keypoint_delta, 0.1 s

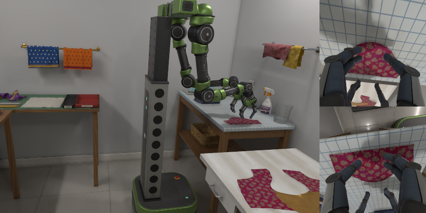R 680 567 1710, -4 100 6, -98 -3 -20, 51, tips 0 -35 146, 12 33 147, -12 33 147. L 650 564 1841, -1 100 -6, 96 2 27, 50, tips 0 34 145, 12 -33 147, -12 -33 147. Base. Camera 1478, 2 30 96, 100 -6 0

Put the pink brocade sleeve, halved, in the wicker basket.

R501509502496499500505500501t500499500i500500500m500500500 L504512488504501494493500498t500500500i500500500m500500500 B500500500
